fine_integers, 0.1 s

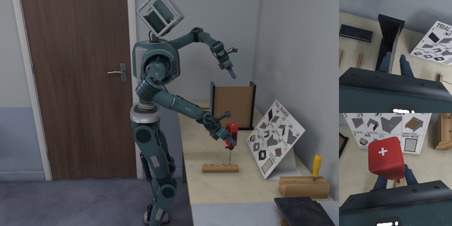R 392 -397 174, 68 25 -69, 34 -94 -1, 42. L 503 104 361, 52 0 -85, 0 -100 1, 26. Base. Camera 76 -1696 829, 2 93 -36, 100 -2 -1
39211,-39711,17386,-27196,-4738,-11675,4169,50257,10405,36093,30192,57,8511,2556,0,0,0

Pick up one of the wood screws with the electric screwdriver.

39230,-39757,17283,-27215,-4727,-11636,3196,50273,10389,36085,30195,57,8509,2556,-23,-2,0
